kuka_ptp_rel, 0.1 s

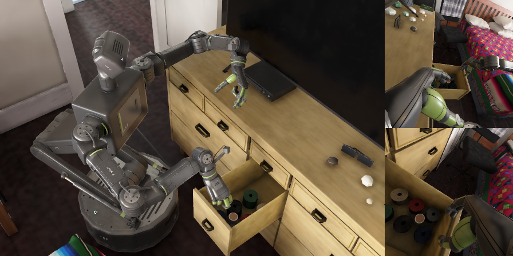R joints 80 30 -80 95 -128 92 -86, 552 -111 248, -7 16 -98, 86 -49 -14, 48, tips 15 15 124, 23 78 125, 6 78 125, -10 40 66, -21 39 60. L joints 88 66 -63 97 126 -73 35, 441 203 477, -39 -69 -61, -92 35 18, 90, tips 15 6 125, 24 -99 126, 7 -100 125, -10 -40 66, -22 -40 59. Torso joints 135. Camera 856 -990 1650, -29 61 -73, 91 42 -2

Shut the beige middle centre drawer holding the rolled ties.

R: PTP_REL {A1 -1.24, A2 4.15, A3 1.92, A4 4.09, A5 1.20, A6 -2.00, A7 1.54}
R: GRIP(48.5)
L: GRIP(90.3)
